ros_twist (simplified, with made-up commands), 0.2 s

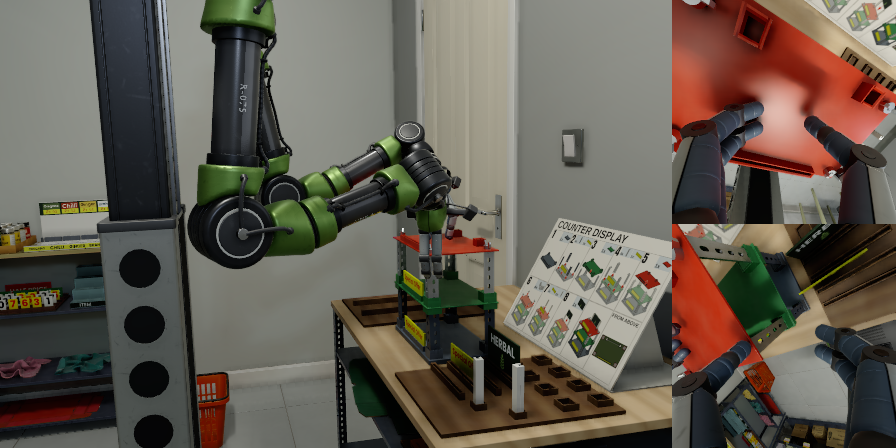R 422 6 238, 20 38 -90, -41 -80 -43, 67, tips 0 -44 146, 12 40 146, -12 40 147. L 498 177 259, 5 -15 -99, 34 -93 16, 42, tips 0 30 145, 12 -29 146, -12 -29 146. Base. Camera 23 -1069 474, 18 97 -14, 98 -19 -3

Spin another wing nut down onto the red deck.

right_twist: {linear: {x: 0.041, y: 0.000, z: 0.007}, angular: {x: 0.00, y: 0.00, z: -0.05}}
right_gripper: {position: 0.059}
right_thumb: {thumb_x: 0.000, thumb_y: 0.006, thumb_z: 0.000}
right_index: {index_x: 0.000, index_y: 0.000, index_z: 0.000}
right_middle: {middle_x: 0.000, middle_y: 0.000, middle_z: 0.000}
left_twist: {linear: {x: -0.001, y: -0.002, z: 0.001}, angular: {x: 0.00, y: 0.00, z: 0.00}}
left_gripper: {position: 0.053}
left_thumb: {thumb_x: 0.000, thumb_y: 0.000, thumb_z: 0.000}
left_index: {index_x: 0.000, index_y: 0.000, index_z: 0.000}
left_middle: {middle_x: 0.000, middle_y: 0.000, middle_z: 0.000}
cmd_vel: {linear: {x: 0.000, y: 0.000}, angular: {z: 0.00}}
